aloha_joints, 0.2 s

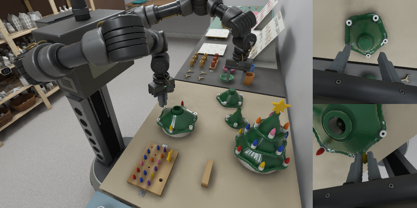R joints 108 -7 -107 110 -65 11 50, 384 32 938, -1 0 -100, -40 -92 0, 11. L joints 107 27 -126 69 -69 24 -137, 632 339 948, 0 0 -100, -100 -2 0, 56. Torso joints 719. Base. Camera 723 -514 1460, -44 64 -63, 86 51 -8
[1.873, 0.475, -2.200, 1.207, -1.206, 0.419, -2.397, 0.51, 1.887, -0.122, -1.873, 1.927, -1.141, 0.186, 0.877, 0.10, 0.719, 0.000, 0.000, 0.000]

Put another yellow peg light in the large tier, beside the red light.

[1.871, 0.472, -2.200, 1.205, -1.206, 0.418, -2.396, 0.51, 1.880, -0.198, -1.886, 1.873, -1.119, 0.179, 0.868, 0.08, 0.720, 0.000, 0.000, 0.000]
